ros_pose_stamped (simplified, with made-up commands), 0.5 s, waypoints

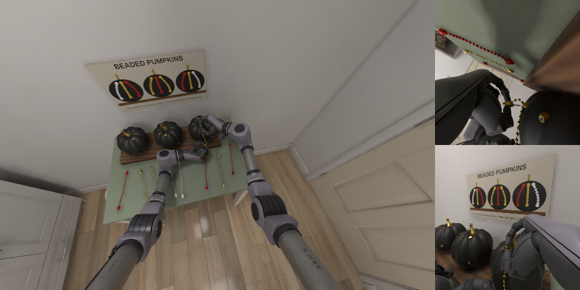R 670 83 990, 2 71 -70, 85 35 39, 1, tips 15 35 108, 22 57 109, 5 45 63, -12 43 56, -28 40 51. L 627 62 911, 75 -64 17, 49 71 51, 1, tips 14 -34 108, 22 -55 110, 5 -46 62, -12 -43 56, -28 -40 51. Base. Head 0 60. Camera 227 0 1592, 50 0 -87, 0 -100 0
right_pose: {position: {x: 0.6702, y: 0.0827, z: 0.9901}, orientation: {x: -0.453, y: -0.803, z: -0.343, w: 0.181}}
right_gripper: {position: 0.0007}
right_thumb: {thumb_x: 0.0145, thumb_y: 0.0353, thumb_z: 0.1080}
right_index: {index_x: 0.0218, index_y: 0.0571, index_z: 0.1091}
right_middle: {middle_x: 0.0050, middle_y: 0.0448, middle_z: 0.0626}
right_ring: {ring_x: -0.0118, ring_y: 0.0432, ring_z: 0.0556}
right_little: {little_x: -0.0277, little_y: 0.0400, little_z: 0.0509}
left_pose: {position: {x: 0.6266, y: 0.0621, z: 0.9115}, orientation: {x: 0.377, y: 0.523, z: -0.061, w: 0.762}}
left_gripper: {position: 0.0010}
left_thumb: {thumb_x: 0.0136, thumb_y: -0.0342, thumb_z: 0.1083}
left_index: {index_x: 0.0215, index_y: -0.0547, index_z: 0.1097}
left_middle: {middle_x: 0.0050, middle_y: -0.0457, middle_z: 0.0621}
left_ring: {ring_x: -0.0118, ring_y: -0.0432, ring_z: 0.0556}
left_little: {little_x: -0.0278, little_y: -0.0405, little_z: 0.0510}
base: {forward: 0.0000, left: 0.0000, turn_left: 0.000}
head: {pan: 0.002, tilt: 1.046}

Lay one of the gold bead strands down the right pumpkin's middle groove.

right_pose: {position: {x: 0.6736, y: 0.0837, z: 0.9855}, orientation: {x: -0.453, y: -0.803, z: -0.343, w: 0.180}}
right_gripper: {position: 0.0000}
right_thumb: {thumb_x: 0.0164, thumb_y: 0.0412, thumb_z: 0.1054}
right_index: {index_x: 0.0213, index_y: 0.0509, index_z: 0.1061}
right_middle: {middle_x: 0.0050, middle_y: 0.0443, middle_z: 0.0630}
right_ring: {ring_x: -0.0116, ring_y: 0.0425, ring_z: 0.0559}
right_little: {little_x: -0.0273, little_y: 0.0393, little_z: 0.0514}
left_pose: {position: {x: 0.6319, y: 0.0616, z: 0.9083}, orientation: {x: 0.377, y: 0.523, z: -0.061, w: 0.762}}
left_gripper: {position: 0.0004}
left_thumb: {thumb_x: 0.0161, thumb_y: -0.0424, thumb_z: 0.1046}
left_index: {index_x: 0.0205, index_y: -0.0469, index_z: 0.1050}
left_middle: {middle_x: 0.0050, middle_y: -0.0457, middle_z: 0.0620}
left_ring: {ring_x: -0.0117, ring_y: -0.0432, ring_z: 0.0556}
left_little: {little_x: -0.0276, little_y: -0.0406, little_z: 0.0510}
base: {forward: -0.0002, left: 0.0001, turn_left: 0.000}
